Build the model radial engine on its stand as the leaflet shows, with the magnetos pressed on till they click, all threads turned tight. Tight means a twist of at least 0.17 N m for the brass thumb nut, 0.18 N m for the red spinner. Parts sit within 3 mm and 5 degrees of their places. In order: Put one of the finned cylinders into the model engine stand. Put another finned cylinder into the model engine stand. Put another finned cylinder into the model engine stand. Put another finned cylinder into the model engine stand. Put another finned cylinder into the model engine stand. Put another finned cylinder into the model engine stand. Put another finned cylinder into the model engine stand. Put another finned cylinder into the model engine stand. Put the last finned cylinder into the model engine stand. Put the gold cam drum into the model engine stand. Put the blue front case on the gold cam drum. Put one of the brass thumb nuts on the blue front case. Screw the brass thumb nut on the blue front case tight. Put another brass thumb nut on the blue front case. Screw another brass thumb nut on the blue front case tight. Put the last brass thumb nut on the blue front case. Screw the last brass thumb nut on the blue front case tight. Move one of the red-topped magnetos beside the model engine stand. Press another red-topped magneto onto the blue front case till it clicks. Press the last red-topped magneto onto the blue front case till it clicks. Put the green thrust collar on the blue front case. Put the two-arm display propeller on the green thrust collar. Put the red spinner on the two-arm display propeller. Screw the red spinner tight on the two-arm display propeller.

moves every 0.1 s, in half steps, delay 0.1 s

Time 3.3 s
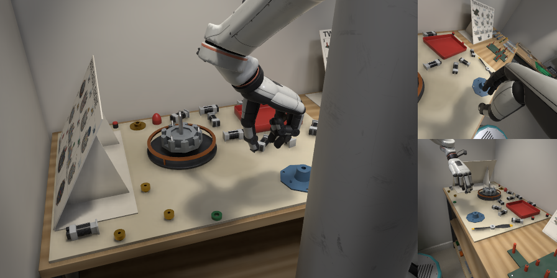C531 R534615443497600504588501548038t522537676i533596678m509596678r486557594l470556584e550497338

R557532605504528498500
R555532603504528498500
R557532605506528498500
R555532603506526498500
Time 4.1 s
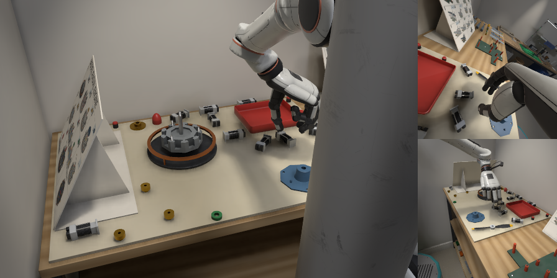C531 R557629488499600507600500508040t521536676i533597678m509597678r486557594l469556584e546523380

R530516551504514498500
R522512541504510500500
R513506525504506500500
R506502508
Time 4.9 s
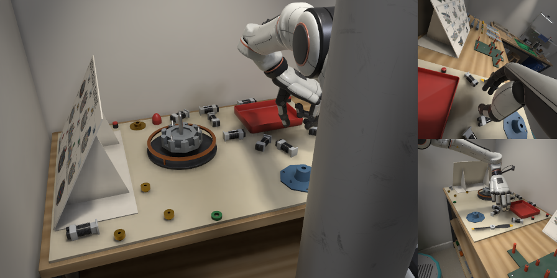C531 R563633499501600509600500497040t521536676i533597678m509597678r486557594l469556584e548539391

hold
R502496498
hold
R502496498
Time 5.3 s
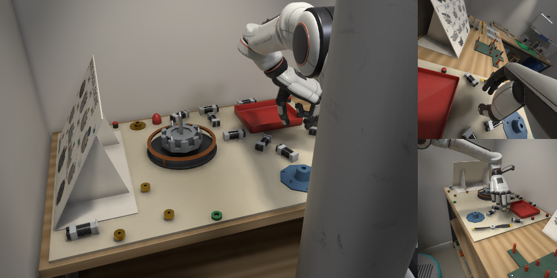C531 R563633499501600510600500498040t521536676i533597678m509597678r486557594l469556584e548539391

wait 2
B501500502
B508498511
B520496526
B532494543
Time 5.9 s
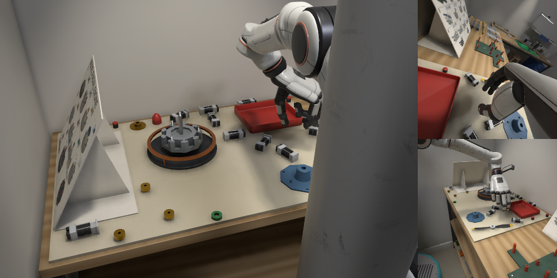C531 R561632500500600510600500499040t521536676i533597678m509597678r486557594l469556584e547539392

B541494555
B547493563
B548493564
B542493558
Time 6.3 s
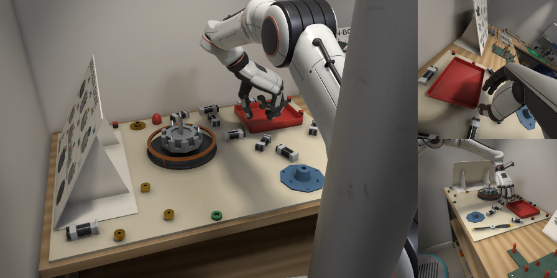C531 R531632515498600510599500515040t521536676i533597678m509597678r486557594l469556584e535539406

B535495549
B524496534
B512498517
hold
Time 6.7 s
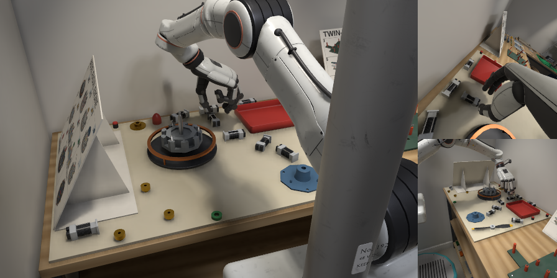C531 R502633524498600509596499529040t521536676i533597678m509597678r486557594l469556584e522539416

hold
hold
hold
hold
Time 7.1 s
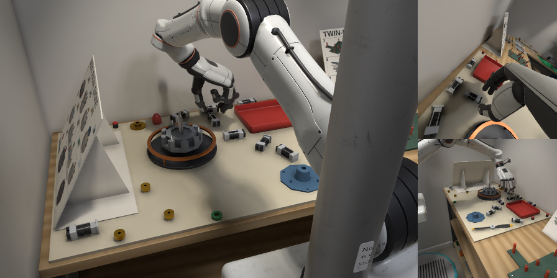C531 R501632524498600509595500530040t521536676i533597678m509597678r486557594l469556584e521539417

hold
R501506514
R501516528
R501532524
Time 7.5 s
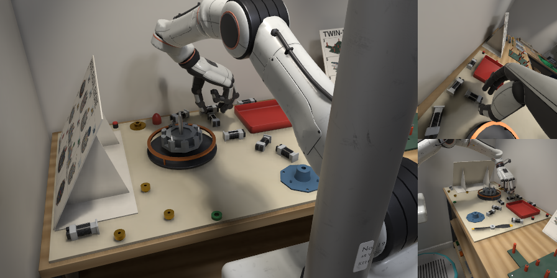C531 R501633526497600509595500530040t521536676i533597678m509597678r486557594l469556584e521540418

R499538516
R500536506
R500532502
R502524498
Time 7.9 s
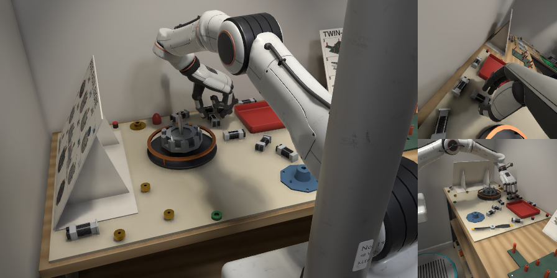C531 R500641530498600509595500530040t521536676i533597678m509597678r486557594l469556584e520549422

R502518498
hold
R502500498
hold
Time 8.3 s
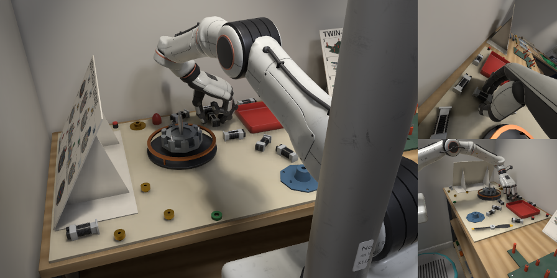C531 R500645530498600509595500530040t521536676i533597678m509597678r486557594l469556584e519551422

R502498498500498500500
hold
hold
Rt500503500i500498500m500497500
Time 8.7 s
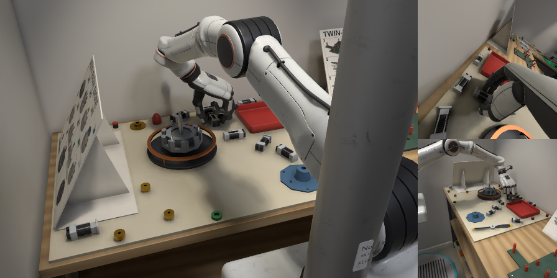C531 R500645530498600509595500531040t521536676i533597678m509597678r486557594l469556584e519550422

Rt500509500i500492500m500492500
Rt500512500i500489500m500488500
Rt500503500i500499500m500499500
Rt501512497i499495499m500494498r500500497l501500498
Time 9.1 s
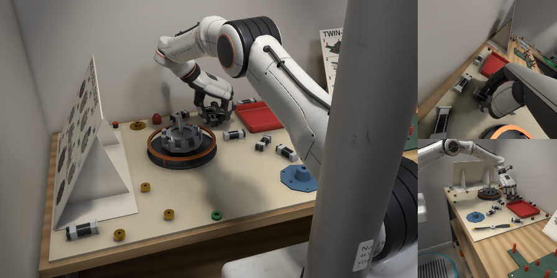C531 R500645530498600509595500531022t522545677i534588678m509588678r486557594l469556584e519550422

Rt502524492i498490496m500490495r500500496l501501496
R500494498t503532488i498484495m499484493r500500496
R500474496t503529489m499484493r500500496l501501496
R502452492500496502500r500500496l501501497
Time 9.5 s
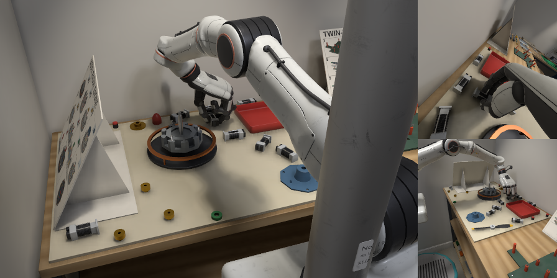C531 R500645530498600509595500531017t522549675i533587677m509588677r486557590l470557581e519550422

R501444474498484504500t503527490r500501496l501501497
R502452456496472506500r500501496l500501497
R501456440494462506500r500501496l500501497
R499462428494456508500
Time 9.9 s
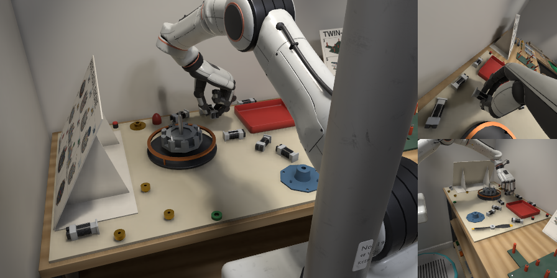C531 R500634523493600506589503545017t521549675i533587677m509588677r486558585l470558576e523536416

R498466422492452508500r500501497l500501497
R498464420490450508500
R498464420488450505500r499502498l500501498
R498464418488450505500
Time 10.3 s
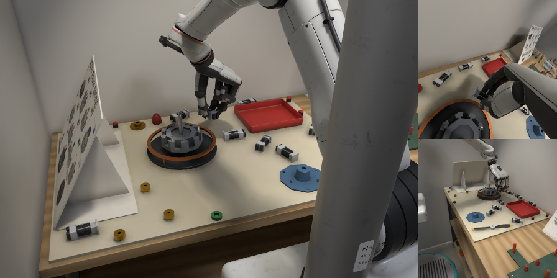C531 R498626505487599496566511574017t521549675i533587677m509588677r486559581l469559573e531515400

R497468426488454503500
R499470436488458503500r500502499
R499482446490464502500
R500498454492470502500
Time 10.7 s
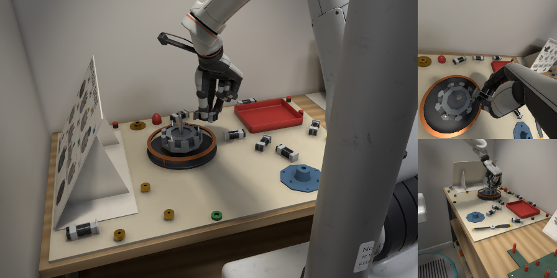C531 R497620489488598484537519591017t521549675i533587677m509588677r486561580l469560573e539504387

R499514470494482502500
R501522486496492502500
R500520496
hold
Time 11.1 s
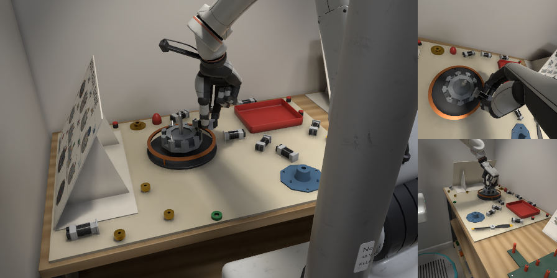C531 R497623484490597480525522594017t521549675i533587677m509588677r486561580l469560573e541502383

R502498498
hold
R502498498
hold
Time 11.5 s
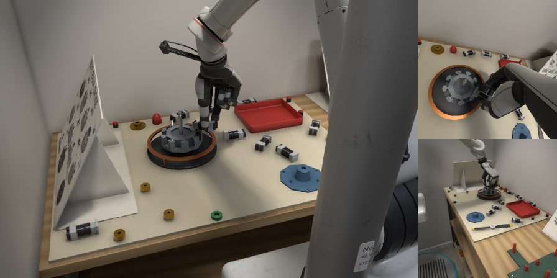C531 R497624484490597479525523594017t521549675i533587677m509588677r486561580l469560573e541502384

R502500500
R506506500502498500500
R508512500
R504514500502498498500
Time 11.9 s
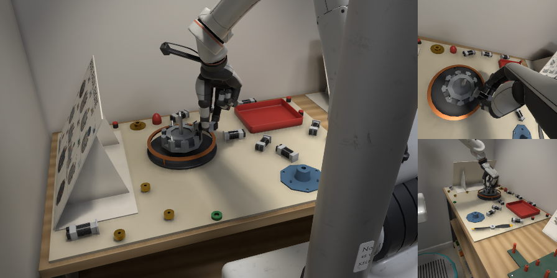C531 R498625484490597480525522594017t521549675i533587677m509588677r486561580l469560573e541502384

R502512500500498496500
R500510498
R500506498500500498500
R498502500
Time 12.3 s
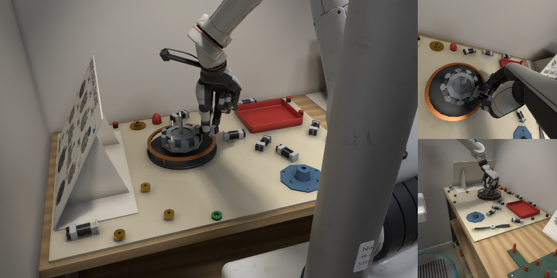C531 R498628484492598480524522595017t521549675i533587677m509588677r486561580l469560573e540503386

R496500500
R498498502
R500498502
R500498504
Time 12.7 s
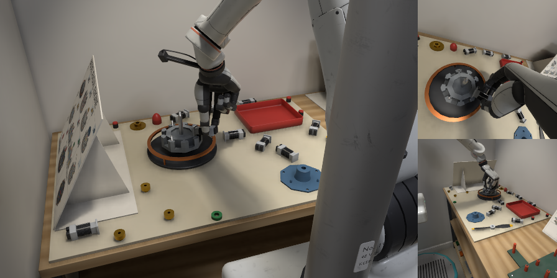C531 R497628485493598480524521595017t521549675i533587677m509588677r486561580l469560573e539504387

R502498506
R502498506504500500500
R502498502508502500500
R500500494512504499500
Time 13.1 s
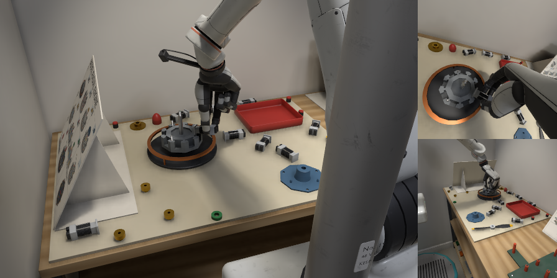C531 R498628486493598481525520595017t521549675i533586677m509588677r486561580l469560573e539504387

R498500492516504497500t504526490i498489496
R500500492518504497500
R498502492516502499500
R500504494510498500500
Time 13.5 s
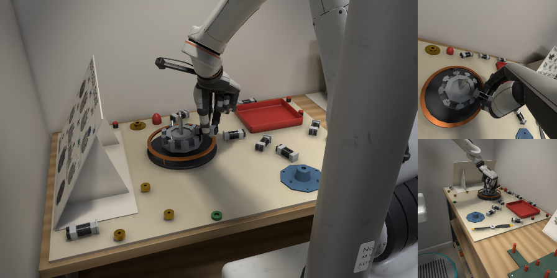C531 R498629485495600493528508596017t520549675i533586677m509588677r486561580l469560573e539503384

R500502496504496500500
R502502496500494500500t505527490i499488496m499484493
R502502496500492502500
R502502498
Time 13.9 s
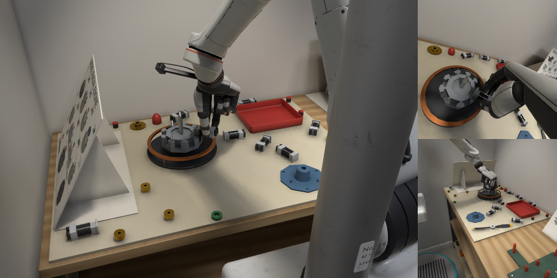C531 R498630485495600495524506597017t521549675i533586677m508588677r486561580l469560573e540502382

R502502498
R500504496502500500500
R500506496504500498500
R500508496506502498500
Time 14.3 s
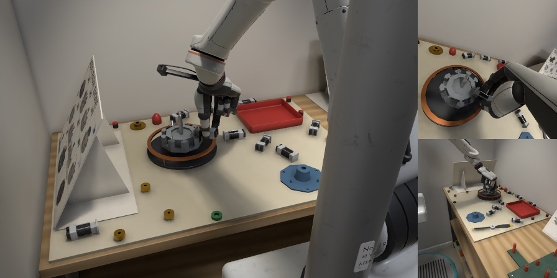C531 R498631485494600497523505597017t522549675i533586677m508588677r486561580l469560573e540502382

R500510496508504500500
R500506496
hold
hold
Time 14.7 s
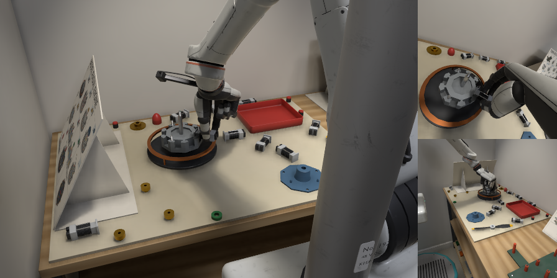C531 R498632484494600501525501597017t521549675i533586677m508588677r486561580l469560573e539502382

R500506498502500500500
R500512498504500500500
R500512498504500502500
R500510498
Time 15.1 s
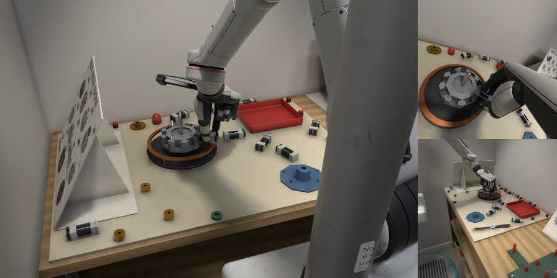C531 R498634484494600502525499597017t521549675i533586677m508588677r486561580l469560573e539502383

R500506498502500502500
R500504498500500502500
R500500498500500502500
R500500498
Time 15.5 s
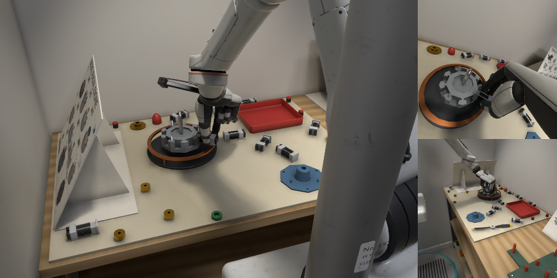C531 R498636484492600503525499597017t521549675i533586677m508588677r486561580l469560573e539502383

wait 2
Rt502513496i499494498m500492497
Rt500499500i500499500m500499500
Ri500501500m500501500
Rt500499500i500502500m500502500
Rt500499500i500502500m500502500
Rt500498500i500503500m500502500
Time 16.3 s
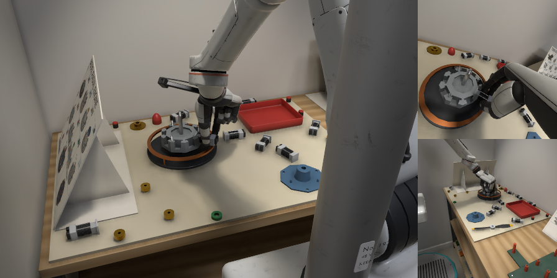C531 R498636484492600503525499597021t521546676i533588677m508590678r486561580l469560573e539502383

Rt500493500i500506500m500505499r500497504l501497503
Rt500493501m500504500r500496505l500498504
Ri500503501r500496506l501497508
Rt500497501m501501501r500499508l500499505
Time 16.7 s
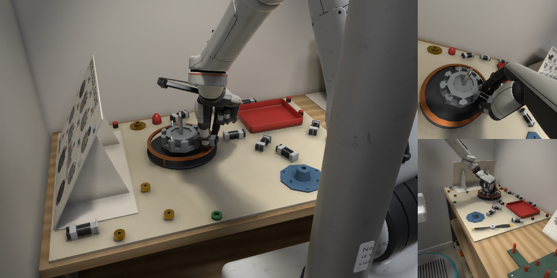C531 R498636484492600503525499597032t521541676i533594677m508594677r486558583l469557575e539502383

R502486498
R504462498r500501505l500500502
R518450499i500501500r500500503l501500502
R542454498r500500503l501500502
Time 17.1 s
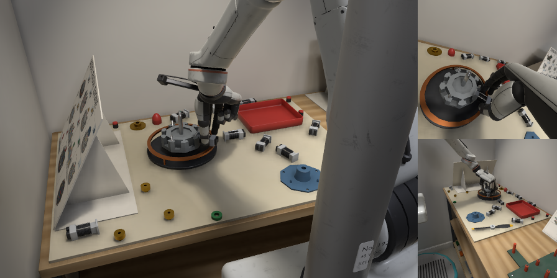C531 R498632484492600503525499597036t521538677i533594678m509595678r486557591l469556581e540501381

R556470497l501500502
R558482497l500500502
R542494496l500499502
R518498499
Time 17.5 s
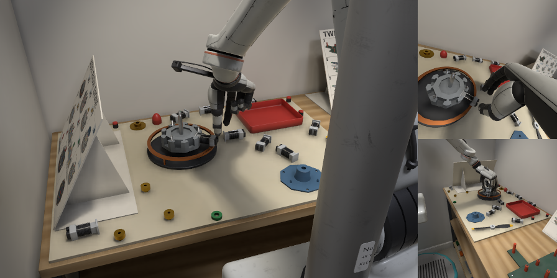C531 R508625484492600503525499597037t521538677i533595678m509595678r486557594l470556583e546498375

hold
hold
hold
Rt500499500i500502501m500499499
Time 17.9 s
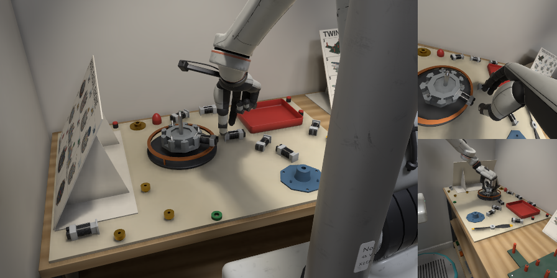C531 R510625484492600503525499597037t521538677i533595678m509595678r486557594l469555585e547498375

Rt500488502i498515503m499488492
Rt500469503i496534503m498473468
Rt501457500i493539500m499471447
Rt501465497i493531496m499484445
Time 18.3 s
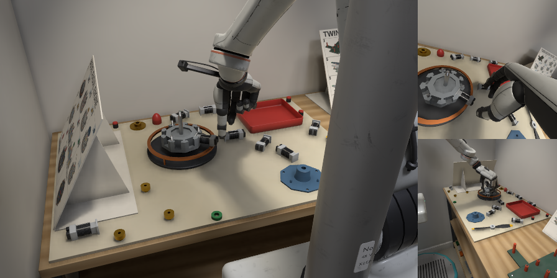C531 R510625484492600503525499597059t521516680i531621682m508573656r486557594l469555585e547498375

Rt500476495i495520495m501493467
Rt500488497i495510496m501497486
Rm501499492
hold
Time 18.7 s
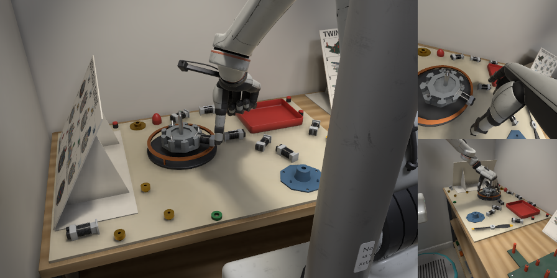C531 R510625484492600503525499597097t521485675i523644678m508561610r486557594l469555585e547498375

hold
R520502497500508498500t500510502i499497500m500500499
R542504496500518498500t500515502i499492500
R560506497500526496500t500515501i500493499
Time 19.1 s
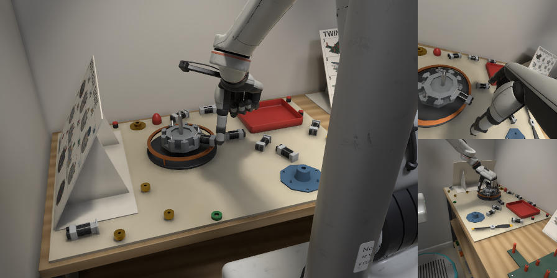C531 R513626483493600503529499596089t521490677i521638679m509562605r486557594l469555585e547498375

R572508497498532496500t500510499i500494498
R582510496498538494500t500509499i500493499
R586510496498540494500t500511500i500489500
R584510496498538494500t500513500i500487500
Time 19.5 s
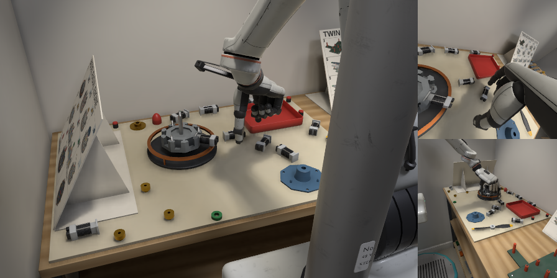C531 R529628483497600504553498585069t522505676i521628678m509562605r486557594l469555585e548498375

R572510497498534494500t500512500i500488500
R562508497498528494500t500510500i500488500
R548506498498522494500t500510500i500488500
R536504498498518496500t500509500i500488500
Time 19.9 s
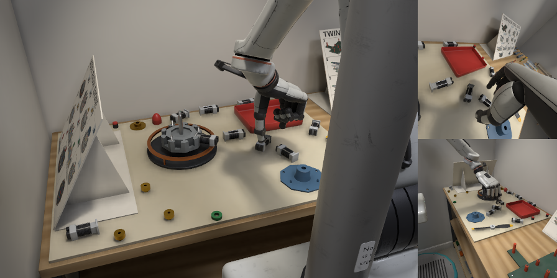C531 R545630482501600503571498570046t522520677i521612678m509562605r486557594l469555585e549499379

R526502497498512496500t500509500i500488500
R516500499498506498500t500509500i500488500
Rt500510500i500494500
Rt500510500i500495500
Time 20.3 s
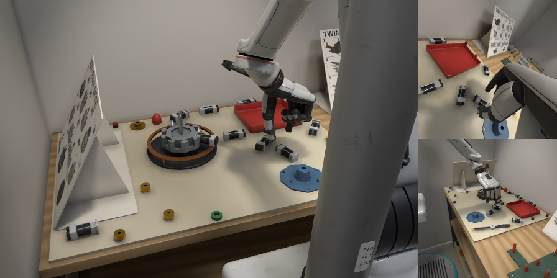C531 R549630482502600501576497565027t522531677i522598678m509562605r486557594l469555585e549500381

Rt500501499i500496499
R500498498t501510497i502484496m500500497r500500497l501501497
Rt500502500i500498500m500500501r499500500l501500500
Rt500510499i500493499m500500499r500500498l501500499
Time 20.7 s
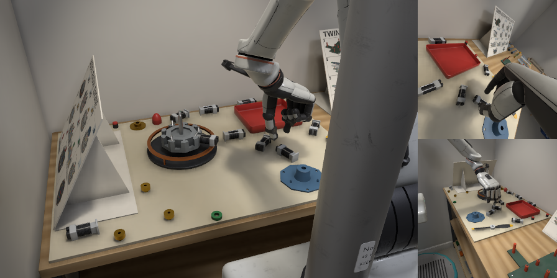C531 R549630482503600501576497565013t522540675i523587676m509562603r486557593l470556583e549500381

Rt501518495i502485495m500500496r500501496l500501497
Rt499494501i499507501r500500497l501500497
Rt499479504i499518505m500500505r500500497l500500498
Rt499464506i498543507m498508540r500499500
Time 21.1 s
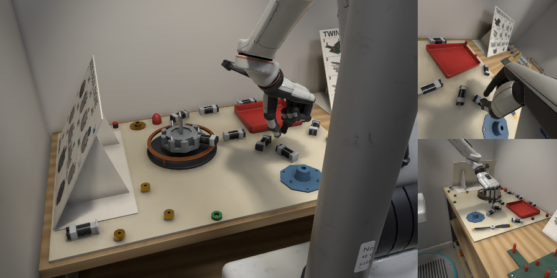C531 R549630482503600501576497565007t522546675i523586676m509562600r486557590l470556581e549500381

Rt500458502i506546502m497543569r500500502l500500501
Rt501460498i510541497m498574564r500500503l500500503
Ri509520497m502567534r500500503
Ri506511497m502538508r500500503l500500502
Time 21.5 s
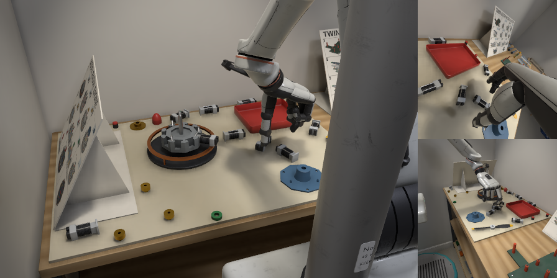C531 R549630482503600501576497565112t522495678i530640680m506617676r486557592l469556583e549500381

Rt500492498m502520500l501500502
Rm501513500
hold
R500498504t499509501i500496500m500493500
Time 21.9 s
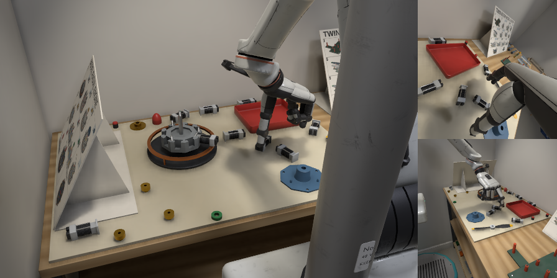C531 R549630482503600501576497565136t522485675i534647678m509647678r486557594l470556585e549500381

R495498524504504502500t500515502i500491501m500488500
R490496548506508504500t500516501i500490500m500488500
R485494567508510506500t500512500m500489500
R480492581510510508500t500511500i500493499m500488500
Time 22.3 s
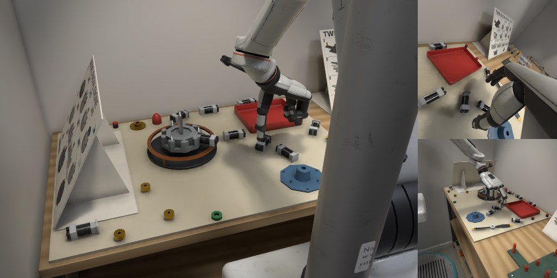C531 R547630490501600504579497561114t522501677i533636679m509636678r486557594l470556585e548501385

R475490597512512511500t500513500i500490500m500488500
R475488605514514511500t500511500i500489500m500488500
R473488609516514511500t500503500i500490500m500495500
R473488609516514509500t500502500i500490500m500495500
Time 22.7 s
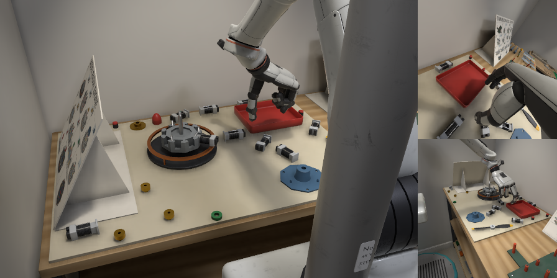C531 R541628513494599512585499553086t522515677i533624678m509620678r486557594l470556585e545509397

R473488609516516509500t500502500i500496500m500497500
R471488607516514509500i500496500
R473490599516512509500t500504500i500499500m500497500r500500499l500500499
R478490587516512507500t500499500i501500500m500499500l500499500
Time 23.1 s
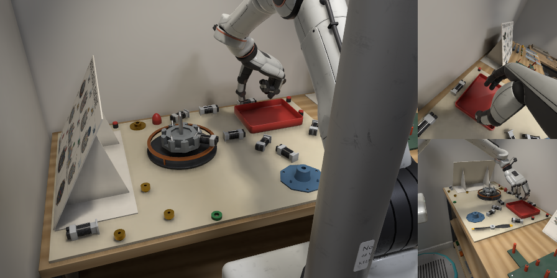C531 R535626537489597522590500543079t522516677i533617678m509617678r486557594l470556585e541521412

R480492575514510505500t499500500i501500500
R483492563512508505500i500499500
R488494549510506504500
R490494536510504502500l500501500
